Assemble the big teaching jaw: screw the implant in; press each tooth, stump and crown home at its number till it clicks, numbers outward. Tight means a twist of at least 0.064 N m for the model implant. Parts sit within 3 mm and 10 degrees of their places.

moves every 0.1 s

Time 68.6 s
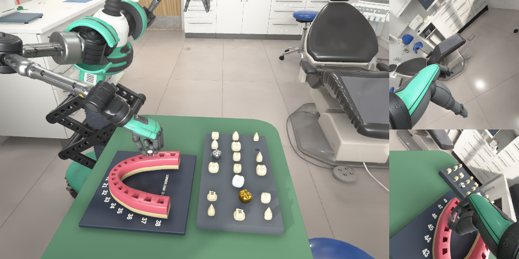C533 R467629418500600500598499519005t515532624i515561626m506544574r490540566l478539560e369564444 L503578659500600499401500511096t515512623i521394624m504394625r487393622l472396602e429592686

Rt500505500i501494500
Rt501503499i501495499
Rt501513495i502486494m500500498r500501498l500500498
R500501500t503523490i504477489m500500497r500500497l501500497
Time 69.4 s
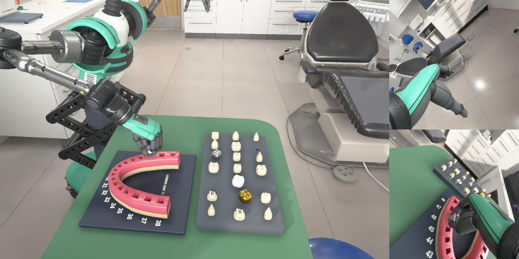C533 R467629417499600500600500506001t514534624i517558625m506544570r490540562l479540556e368559446 L503578659500600499401500511096t515512623i521394624m504394625r487393622l472396602e429592686

R499499499499538500500t504525490m500500497r500500497l500500498
R499499499499534500500e518455515
R499499499500531500500t508524490m500500497r500501498l500501498e515470510
R499499498500523499500
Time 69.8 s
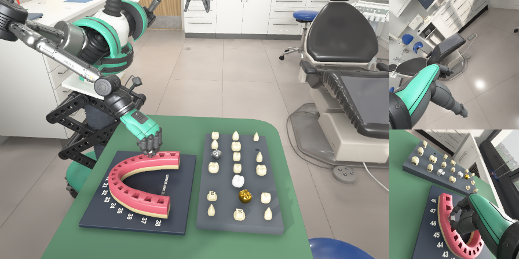C533 R468629418499600501588501452000t509536623i518557625m506544567r490540558l479540553e373542451 L503578659500600499401500511096t515512623i521394624m504394625r487393622l472396602e429592686

Rt512524490m500500497r500501498l500501498
Rt514525490i502477489r500501498
R498499498499501500500
Rt515525490m500501499r499502499l500501500
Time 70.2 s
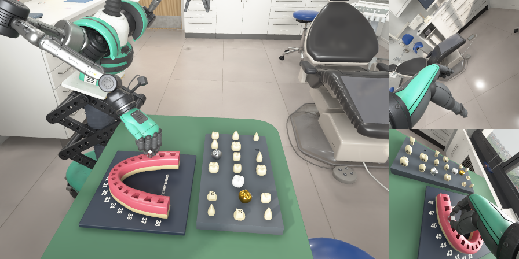C533 R468629418500600501583500444000t509535623i518556625m506544564r490541556l478541551e374541451 L503578659500600499401500511096t515512623i521394624m504394625r487393622l472396602e429592686

hold
Rt514523491i502478490
Rt506511497i500490496r501500500
Rt499500500i499500500m500499500r501499500l500499500
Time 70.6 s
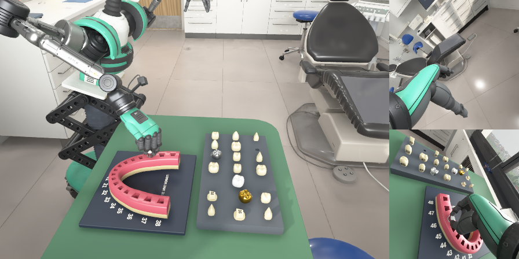C533 R468629418500600500583500444001t509535623i518557625m506545563r490543556l478542551e374540451 L503578659500600499401500511096t515512623i521394624m504394625r487393622l472396602e429592686

Rt500499500i500501500
Rt500498500i500501500
Rt500498500i500501500
R500499500t500496500i500502500
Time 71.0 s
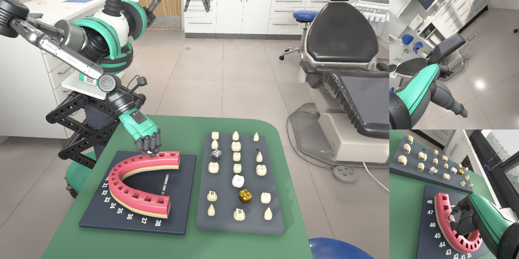C533 R467629417500600500583500444005t509532623i518560626m506544563r491542556l478541551e374540451 L503578659500600499401500511096t515512623i521394624m504394625r487393622l472396602e429592686

Rt503495500i499505499m500499505r500499504l500500501
Rt505497501i499505500m500499507l501498505
R500500500t505498501i498503500m500500508r499499507l501499504
Rl501498504
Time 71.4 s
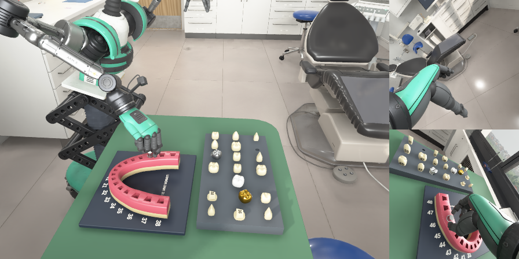C533 R467629417500600500583500444011t514528624i516565625m506543571r490540562l478540555e374540451 L503578659500600499401500511096t515512623i521394624m504394625r487393622l472396602e429592686

R500500500500491500500m500501503r500500504l501499503e496506498
R500499500500479500500t501500500i499500500m500500502r500500502e486522494
R500499500500471500500m500500502r500500502l500500502e478541489
R500500501501467500500
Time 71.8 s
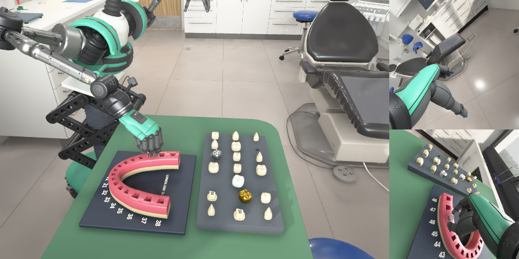C533 R467629417500600500595500470011t515528624i515565625m506543574r490540565l479539558e369549449 L503578659500600499401500511096t515512623i521394624m504394625r487393622l472396602e429592686

R501500502501462500500l500500501
R501499502500458500500l500500501
R501498501500467499500
R500499500500483500500
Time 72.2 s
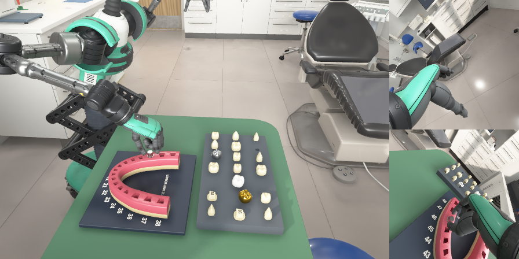C533 R468628418501600500599499517011t515528624i515565625m506543574r490540566l478539559e368564444 L503578659500600499401500511096t515512623i521394624m504394625r487393622l472396602e429592686

hold
hold
hold
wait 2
R500501499
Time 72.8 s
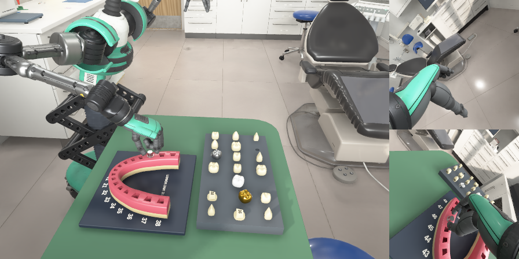C533 R468628418500600500598500519011t515528624i515565625m506543574r490540566l478539559e369565443 L503578659500600499401500511096t515512623i521394624m504394625r487393622l472396602e429592686

hold
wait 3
R500500500t500503500i500497500
Rt500505500i500495500
hold
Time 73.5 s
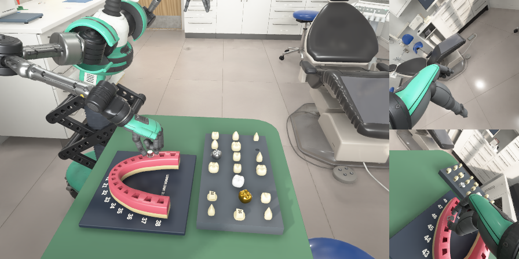C533 R468629417500600500598500518007t515531624i515563625m506543574r490540566l478539559e369565443 L503578659500600499401500511096t515512623i521394624m504394625r487393622l472396602e429592686

Rt500504500i500495500
Rt500499500i500495500
Ri500495500
Rt501507498i501494498
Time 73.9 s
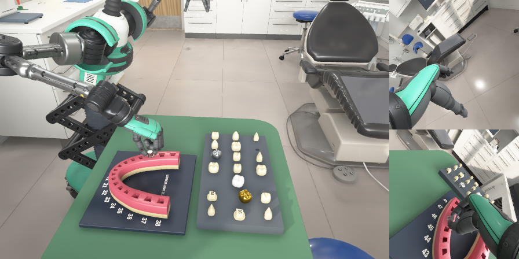C533 R468629418500600500598500518005t515531625i516559626m506544574r490540566l478539559e369565443 L503578659500600499401500511096t515512623i521394624m504394625r487393622l472396602e429592686

Rt502518495i503485494m500500497r500500498l501501498
R499500500t503526490i505477488r500500497
Rt503527489i505475488m500500497r500500497l501501497
R500500500500503500500i505475488m500500497r500500497
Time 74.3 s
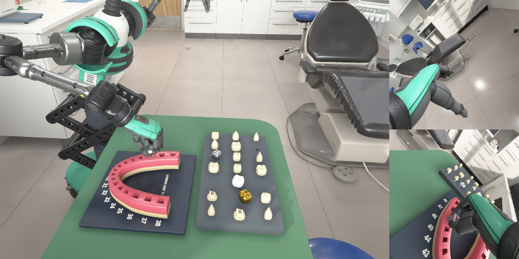C533 R468629418500600500598500519002t514534624i516557625m506544571r490540563l479540557e369565443 L503578659500600499401500511096t515512623i521394624m504394625r487393622l472396602e429592686

R500500500500517500500m500500497r500500497l500500498
R499500499499533500500m500500497r500500497l500500498
R499500499499540500500m500500497r500500497l500500498e499462515
R499499499499538500500
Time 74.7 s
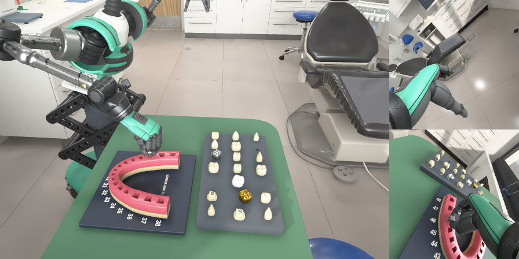C533 R468629418500600500597500475001t511535624i516557625m506544567r490540559l479540554e368556447 L503578659500600499401500511096t515512623i521394624m504394625r487393622l472396602e429592686

R499499498500535500500t508526490m500500497r500501497l500501498
R499499498500531500500e512474506
R499499498499519500500t511526490i504477489m500500497l500501498
R499499498499508500500
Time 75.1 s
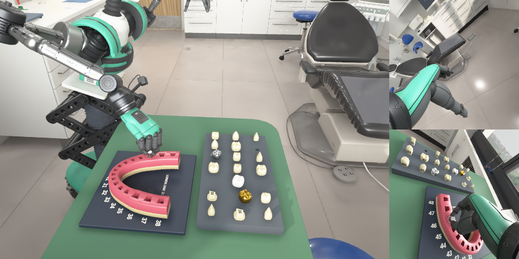C533 R468629418500600500583500444000t507535623i517556625m506544564r490541557l478541552e372545450 L503578659500600499401500511096t515512623i521394624m504394625r487393622l472396602e429592686

Rt515526489m500501498r500501499l500501499
hold
Rt511519494i502484494
Rt503506499i500495499m500499501
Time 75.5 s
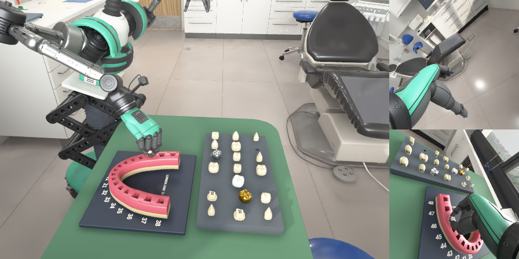C533 R468629418500600500583500444001t507534623i516556625m506545562r490542556l478542551e372545450 L503578659500600499401500511096t515512623i521394624m504394625r487393622l472396602e429592686

Rt500499500i500501500r500499501l500499500
Rt500499500
Rt500499500i500502500
Rt500498500
